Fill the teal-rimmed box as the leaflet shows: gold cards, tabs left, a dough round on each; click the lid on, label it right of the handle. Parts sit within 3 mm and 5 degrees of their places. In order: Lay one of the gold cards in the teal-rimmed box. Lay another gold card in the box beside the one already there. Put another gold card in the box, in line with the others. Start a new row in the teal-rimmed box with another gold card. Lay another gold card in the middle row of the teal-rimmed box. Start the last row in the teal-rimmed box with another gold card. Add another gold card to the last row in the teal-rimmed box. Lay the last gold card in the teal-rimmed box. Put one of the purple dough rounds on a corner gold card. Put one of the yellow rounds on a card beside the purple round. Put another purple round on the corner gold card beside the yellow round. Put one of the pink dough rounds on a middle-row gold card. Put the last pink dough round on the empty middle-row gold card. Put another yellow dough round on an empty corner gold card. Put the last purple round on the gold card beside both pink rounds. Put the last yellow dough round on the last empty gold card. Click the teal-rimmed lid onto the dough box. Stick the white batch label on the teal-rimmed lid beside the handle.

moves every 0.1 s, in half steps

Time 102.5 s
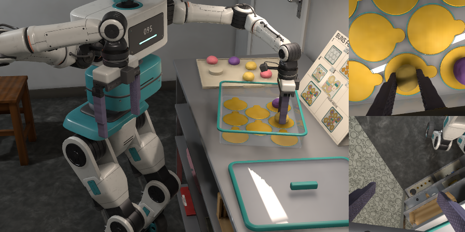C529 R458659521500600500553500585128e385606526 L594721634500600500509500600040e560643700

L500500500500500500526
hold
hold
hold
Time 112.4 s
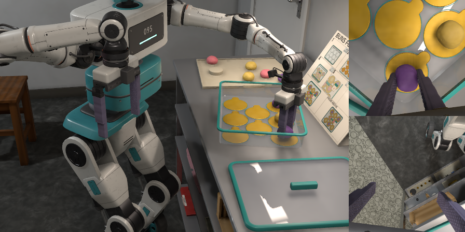C529 R458659521500600500553500585128e385606526 L591719604500600500568500573040e558643671

L500514500
L500510500
hold
L500502500
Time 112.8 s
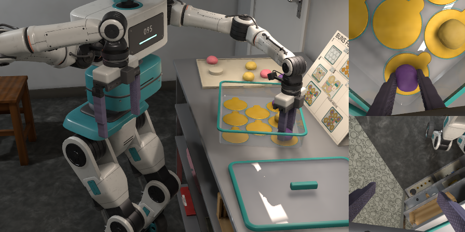C529 R458659521500600500553500585128e385606526 L591721605500600500568500574040e557645671

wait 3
L500498500500500500526
hold
L500500500
hold
hold
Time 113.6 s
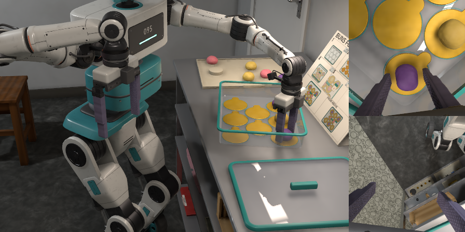C529 R458659521500600500553500585128e385606526 L591721605500600500568500574066e557645671

hold
L500486500
L500462500
L500430506e506458517
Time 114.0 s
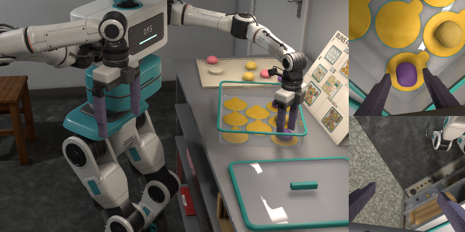C529 R458659521500600500553500585128e385606526 L591715605500600500568500574066e558643672

L500404517
L502404548
L503432590500498500500
L504464620500496500500
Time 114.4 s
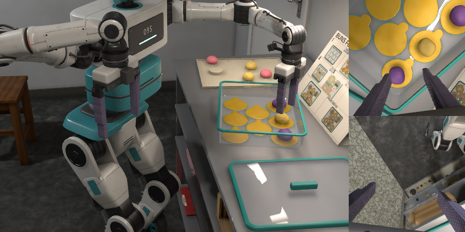C529 R458659521500600500553500585128e385606526 L591698619501600499567500574066e560633684

L506486631e499494627
L505496633501496503500e489498620
L505502633501496503500e478500616
L505504633501496503500e468500612
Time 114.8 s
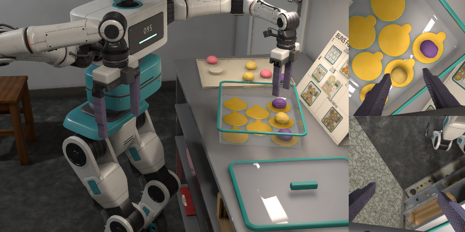C529 R458659521500600500553500585128e385606526 L593697648501600499565500576066e558633712

L505500633501496503500
L505500633502494501500
L503502633502494501500
L506502631502496501500
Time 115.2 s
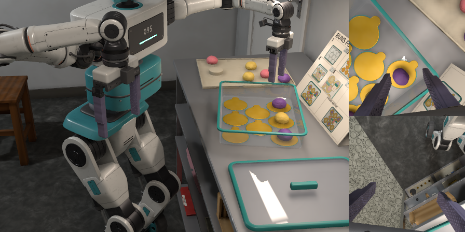C529 R458659521500600500553500585128e385606526 L594697677501600499562500578066e548634734

L506502631502496501500
L504502631502496501500
L506502631502496501500
L506506631500496500500
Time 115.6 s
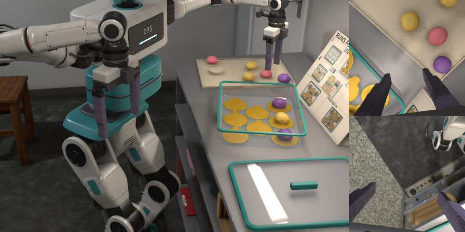C529 R458659521500600500553500585128e385606526 L595697706500600499560500580066e536634749

L505512629500496500500
L504522614
L504534592502498501500
L503540564
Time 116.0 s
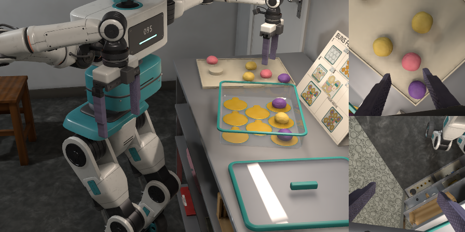C529 R458659521500600500553500585128e385606526 L596703729500600499558501581066e527635756

L501538535
L501526513
L501512503
hold
